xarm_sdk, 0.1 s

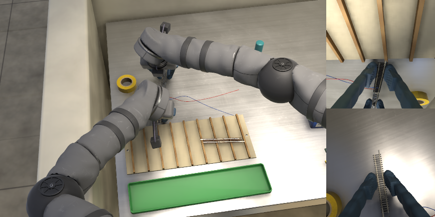R 769 -94 33, 32 -31 -89, -61 -79 6, 14. L 642 2 21, 37 -30 -88, 63 78 0, 14. Camera 38 333 956, 53 -30 -79, -52 -85 -2
right.set_servo_cartesian([769.0, -93.9, 32.8, 176.4, -26.4, -36.0])
right.set_gripper_position(98)
left.set_servo_cartesian([641.7, 2.1, 20.8, -180.0, 28.2, 141.0])
left.set_gripper_position(98)

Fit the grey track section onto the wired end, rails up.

right.set_servo_cartesian([768.1, -94.1, 32.8, 176.5, -26.4, -36.0])
right.set_gripper_position(50)
left.set_servo_cartesian([641.8, 2.1, 20.6, -180.0, 28.2, 141.0])
left.set_gripper_position(49)
